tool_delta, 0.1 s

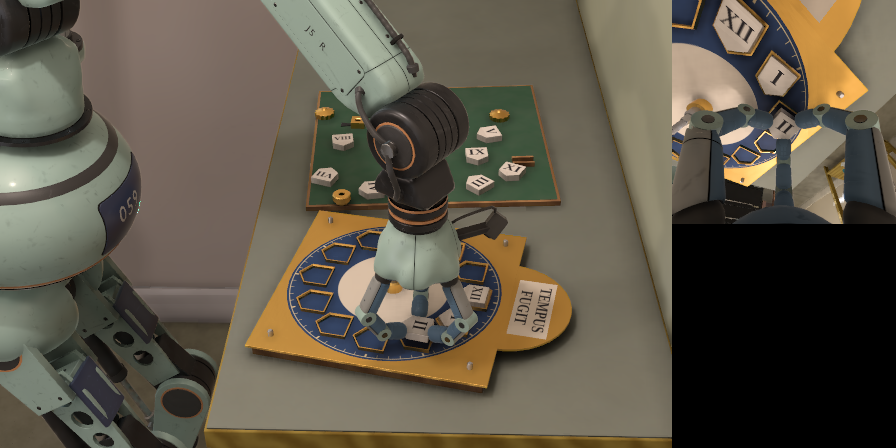R 48 748 856, -1 100 0, -15 0 -99, 27, tips 0 -22 132, 19 11 132, -19 10 132. Base. Camera 781, -3 57 82, 100 5 0

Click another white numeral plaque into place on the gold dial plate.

R500499501500500500485t500506497i488496493m510496494 B500500500
